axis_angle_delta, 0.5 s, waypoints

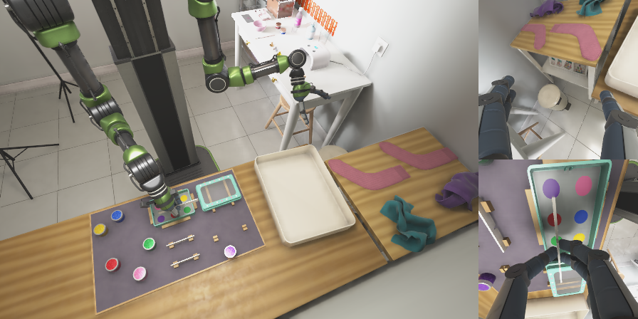R 484 -104 885, -6 22 -97, -99 7 8, 0, tips 0 -8 145, 12 8 146, -12 8 146. L 353 615 971, 58 51 -64, 33 -86 -39, 126, tips 0 75 145, 12 -74 147, -12 -74 147. Base. Camera 894 -72 1751, -48 27 -84, 45 89 3

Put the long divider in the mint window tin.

right position: -3.1 -2.6 -2.6; rotation: -0.56 0.83 0.00 0.6; thumb: 0.0 0.8 -0.4; index: 0.0 -0.7 -0.3; middle: 0.0 -0.6 -0.3
base: 0.0 0.0 0.0
